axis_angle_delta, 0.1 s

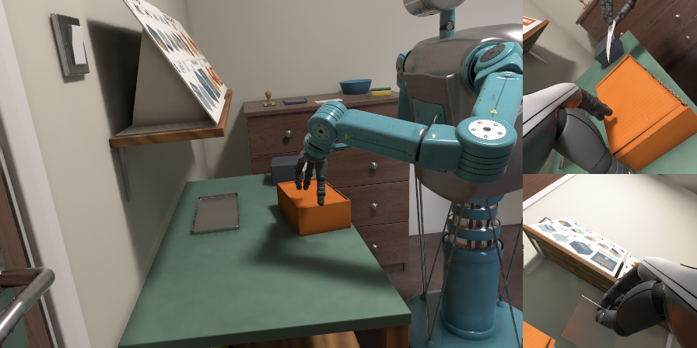R 441 -52 918, 87 29 -41, 42 1 91, 0, tips 16 40 123, 21 51 125, 4 51 125. L 528 201 871, 9 -5 -99, -23 97 -7, 90, tips 15 7 124, 21 -97 127, 4 -100 126. Base. Camera 669 1129 1205, -2 -96 -28, -99 5 -9

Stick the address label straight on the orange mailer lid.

right position: 1.6 5.3 -0.2; rotation: 0.00 0.01 1.00 3.0; thumb: 0.1 0.9 -0.3; index: -0.1 -0.5 -0.2; middle: 0.0 -0.4 -0.2
left position: 0.0 0.0 0.0; rotation: -1.00 -0.06 -0.08 0.1; gripper: 9.0; thumb: 0.0 0.0 0.0; index: 0.0 -0.3 -0.2; middle: 0.0 -0.1 0.0
base: 0.0 0.0 0.0
